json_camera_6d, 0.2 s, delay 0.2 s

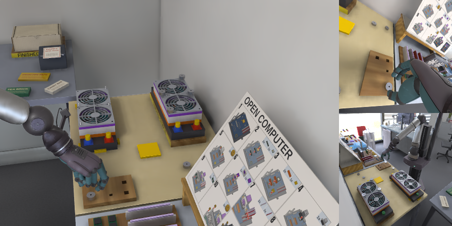R -222 197 1125, -2 84 54, 99 11 -13, 34, tips 15 22 125, 24 72 126, 6 72 125, -10 40 66, -21 39 59. Base. Camera 848, 2 -84 -54
{"arm": {"position": [-0.222, 0.197, 1.125], "rotation": [0.165, -0.532, 0.831, 0.986, 0.109, -0.126], "gripper": 0.034, "thumb": [0.015, 0.022, 0.125], "index": [0.024, 0.072, 0.126], "middle": [0.006, 0.072, 0.125], "ring": [-0.010, 0.040, 0.066], "little": [-0.021, 0.039, 0.059]}, "base": [0.000, 0.000, 0.000]}

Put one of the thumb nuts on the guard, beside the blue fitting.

{"arm": {"position": [-0.222, 0.201, 1.121], "rotation": [0.174, -0.528, 0.831, 0.984, 0.114, -0.134], "gripper": 0.034, "thumb": [0.015, 0.022, 0.125], "index": [0.024, 0.072, 0.126], "middle": [0.006, 0.072, 0.126], "ring": [-0.010, 0.040, 0.065], "little": [-0.021, 0.039, 0.059]}, "base": [0.000, 0.000, 0.000]}
